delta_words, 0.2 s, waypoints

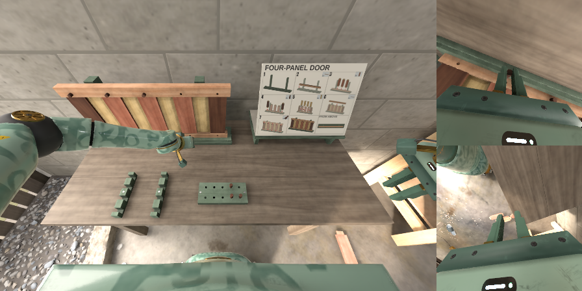R 437 358 144, 0 100 0, 19 0 98, 24. L -142 557 445, 17 81 56, -98 20 0, 12. Base. Head 0 51. Camera 606, 0 78 62, 100 0 0

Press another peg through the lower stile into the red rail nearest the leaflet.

R right 0 L left 1 down 2 away 14 tipaway 1 close 12 B500500500 E499499
